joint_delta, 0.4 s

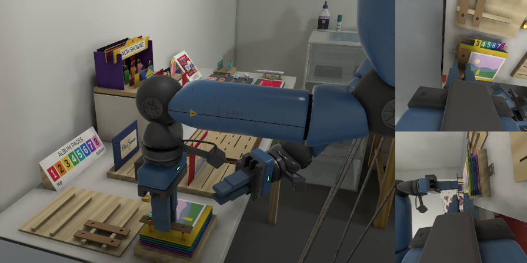R joints -50 -5 54 146 -41 -74, 289 163 73, 31 95 -9, 11 -13 -98, 13. L joints 20 -16 108 0 -91 -5, 318 303 84, 0 0 -100, 26 -97 0, 17. Torso joints 830. Base. Camera -43 731 509, 51 -75 -42, -82 -57 0

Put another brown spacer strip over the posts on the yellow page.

R499499501501500499500 L500501477500522500483 B500500500
